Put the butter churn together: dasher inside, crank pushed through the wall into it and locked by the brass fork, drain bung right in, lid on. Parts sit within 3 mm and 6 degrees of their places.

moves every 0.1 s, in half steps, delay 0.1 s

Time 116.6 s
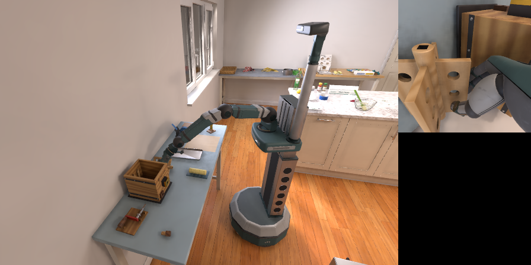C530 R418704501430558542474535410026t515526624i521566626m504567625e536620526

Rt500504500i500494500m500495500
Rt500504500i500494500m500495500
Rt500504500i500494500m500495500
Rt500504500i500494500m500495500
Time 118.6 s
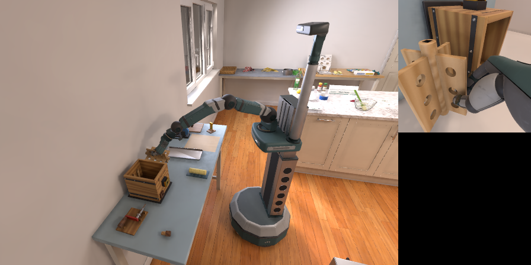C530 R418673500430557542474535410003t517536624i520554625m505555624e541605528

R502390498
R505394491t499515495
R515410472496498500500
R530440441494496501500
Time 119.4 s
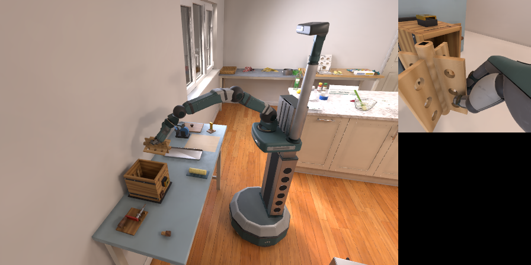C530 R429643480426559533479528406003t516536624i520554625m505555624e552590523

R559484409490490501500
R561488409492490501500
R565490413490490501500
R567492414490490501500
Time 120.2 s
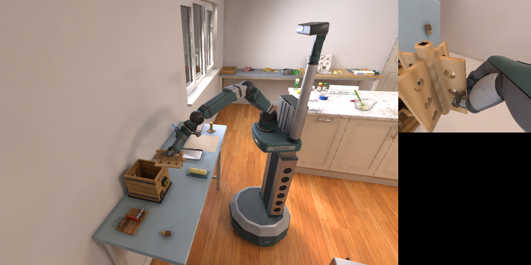C530 R455639443422561515492514401003t515536624i520554625m505556624e566581514

R580494423490490499500t499515494
R583494425490490497500
R583494427490490497500
R585496431490490497500
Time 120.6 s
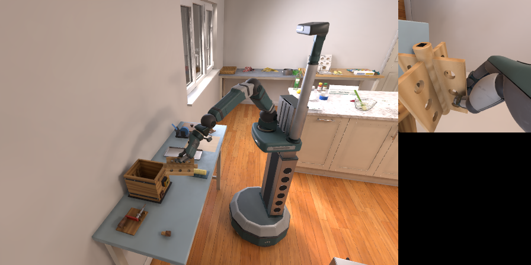C530 R470639429422563506499508400004t515536624i520554625m505556624e571578512

R587498432490490497500
R590500436490488497500
R590502440490488497500
R592504442490488497500
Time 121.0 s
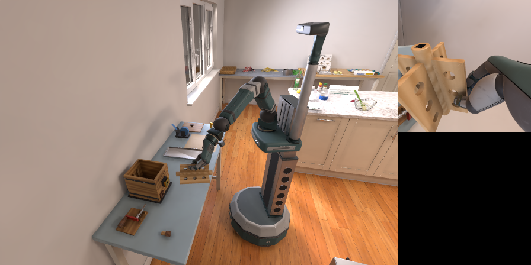C530 R487638416423564495506500400004t514536624i520554625m505556625e578575510

R595504444489490495500
R595506444489488495500
R574506458492490497500
R540502478
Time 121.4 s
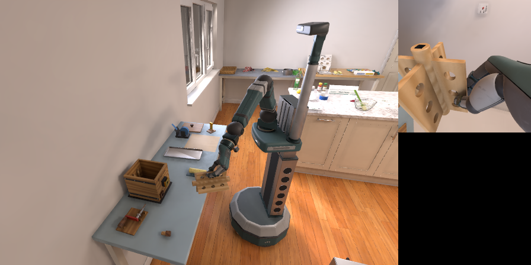C530 R508640403426565484515492401004t514536624i520553625m505556625e586572507

hold
hold
hold
B503500496
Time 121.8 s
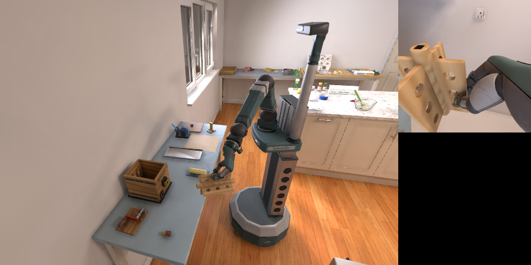C530 R509640402426565483516491402004t514536624i520553625m505556625e587572507

B511500484
Rt501515494i501488495 B523499467
R492502503 B534498450
R490502505 B542498439
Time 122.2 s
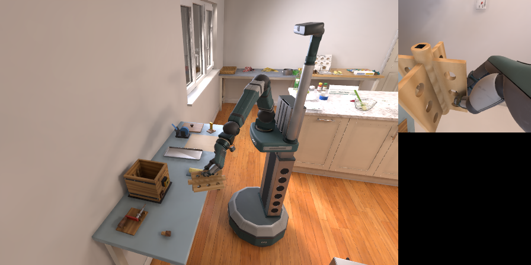C530 R489640413425565489507491401004t514536624i522553625m505557625e575572511

Rt501515495i499490496m499497499 B547497433
B548497431
B546497434
B540498444
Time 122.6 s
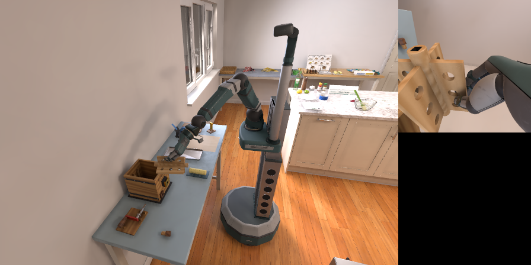C530 R450640441424565502490491401004t514537624i523553625m504557625e555572521

B531499457
Rt502515494 B518499474
R508496497
R508496495
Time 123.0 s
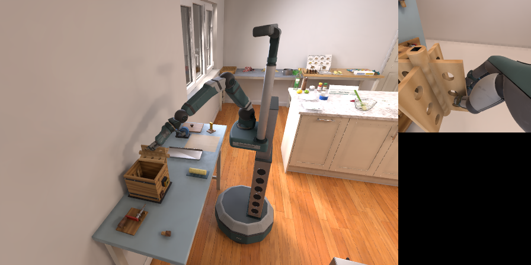C530 R427640462425566510479491403004t514537624i523553625m503557625e538572532

hold
hold
hold
hold
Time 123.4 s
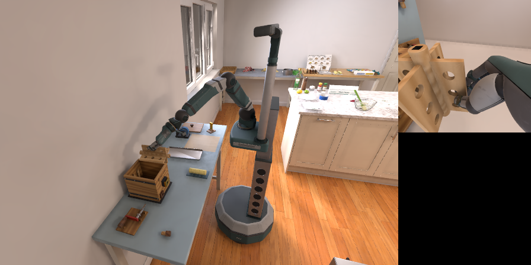C530 R428640461425565510479491403004t515537623i523553625m503557625e539572532

hold
R460510502496506496500t503515495i498490496m501496498
R420522506493514493500
R408536506493514493500
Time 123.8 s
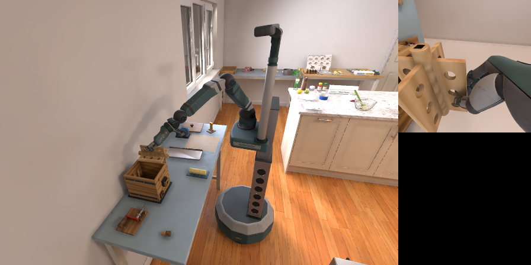C530 R424641462426567511476490403004t515537623i522553625m504557625e537574531

R424542504493512495500
R458552504
R484562504
R498564500498500500500
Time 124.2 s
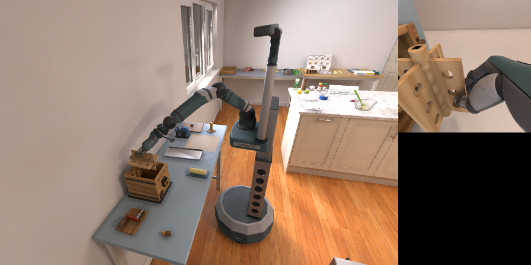C530 R410652462430570514469488406004t515537624i522554625m504557625e525585527

R500554500
R500530500
R502510502500500500500
hold
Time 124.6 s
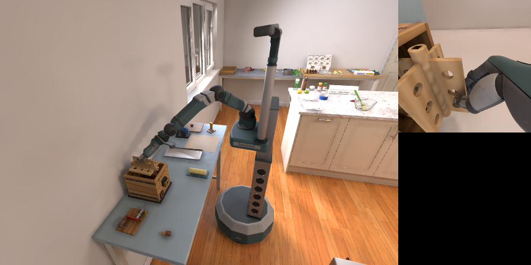C530 R410661462430570514469487406004t515537624i522554625m504557625e522589525

Ri498488496
hold
hold
R500508498506498495500
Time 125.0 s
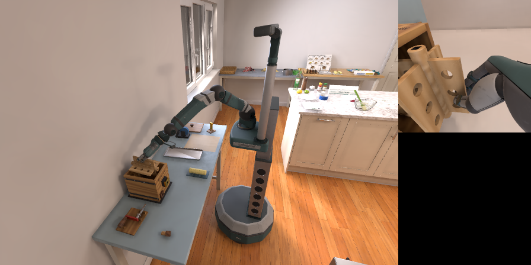C530 R410661462430570514469487406004t515537624i522553626m504557625e522589525

R498518496511496493500
R498530496511496493500
R500536498
R500540500502498498500
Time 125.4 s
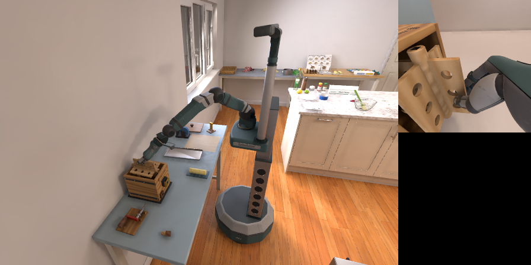C530 R410667462433572517470494405004t515537624i522554626m504557625e520592524

R500544500
R500546500
R496554502t503514495i498487494m500497499
R494554503
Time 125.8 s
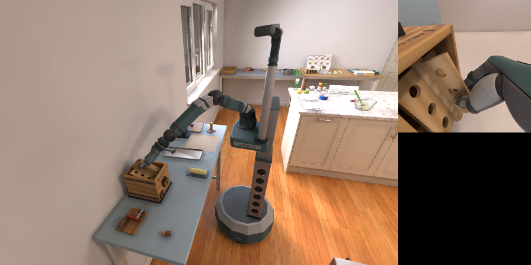C530 R411675462433572517471495405003t516537624i521554626m504557625e518596522

R494548501500500500500
R496540500
R496534502
R496530502
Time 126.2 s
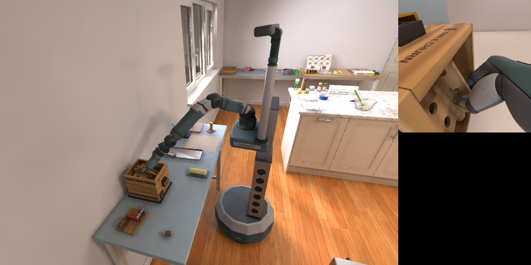C530 R410682462433572517471495405003t515537624i520554625m504557625e517599521

R496532502
R498524500
hold
hold
